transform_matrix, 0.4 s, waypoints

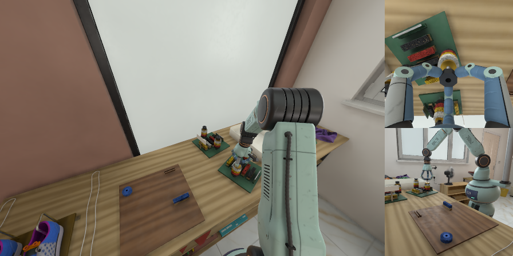R 387 -306 152, -1 1 -100, 50 87 0, 28, tips 0 -22 132, 19 10 132, -19 10 131. Base. Camera 49 172 780, 73 -36 -58, -44 -90 0
matrix: -0.868 0.496 -0.013 0.387 0.496 0.868 0.008 -0.306 0.015 0.001 -1.000 0.152; gripper: 0.028; thumb: 0.000 -0.022 0.132; index: 0.019 0.010 0.132; middle: -0.019 0.010 0.131
base: 0.000 0.000 0.000

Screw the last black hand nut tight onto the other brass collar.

matrix: -0.868 0.497 -0.012 0.388 0.497 0.868 0.006 -0.305 0.014 -0.001 -1.000 0.150; gripper: 0.013; thumb: 0.000 -0.016 0.129; index: 0.009 0.005 0.126; middle: -0.009 0.005 0.126
